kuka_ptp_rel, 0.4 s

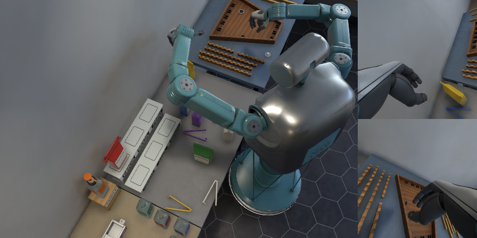R joints 90 50 -77 112 57 -80 61, 540 -213 240, 0 0 -100, 100 0 0, 22, tips 15 28 124, 21 65 125, 4 65 125. L joints 134 38 -122 88 93 -58 49, 605 227 350, 0 -2 -100, -100 1 0, 28, tips 15 -25 125, 21 -69 126, 4 -68 126. Torso joints 313. Base. Camera -322 725 1641, 41 -20 -89, -54 -84 -6

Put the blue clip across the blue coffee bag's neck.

L: PTP_REL {A1 -2.00, A2 1.37, A3 0.04, A4 0.81, A5 -1.10, A6 2.34, A7 -2.07}
L: GRIP(24.7)
L: SET_thumb({thumb_x 0.9, thumb_y -3.1, thumb_z 0.0})
L: SET_index({index_x 0.0, index_y 2.1, index_z 0.0})
L: SET_middle({middle_x 0.0, middle_y 2.1, middle_z 0.0})
